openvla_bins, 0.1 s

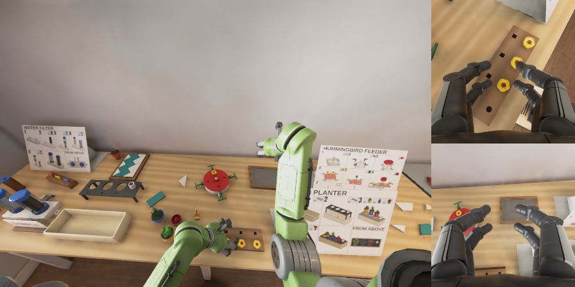R 232 33 633, 6 17 98, 100 6 -7, 38, tips 18 -27 147, 18 27 146, -18 27 147, -18 -28 147. L 59 385 600, 55 42 72, 45 58 -68, 39, tips 18 28 147, 18 -27 147, -18 -27 147, -18 27 147. Base. Camera 769, 0 -76 -65

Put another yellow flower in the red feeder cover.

128 128 128 128 128 128 78 128 128 128 128 128 128 128 128 128 128 128 128 127 133 131 128 128 128 79 128 128 128 128 128 128 128 128 128 128 128 128 128 128 128
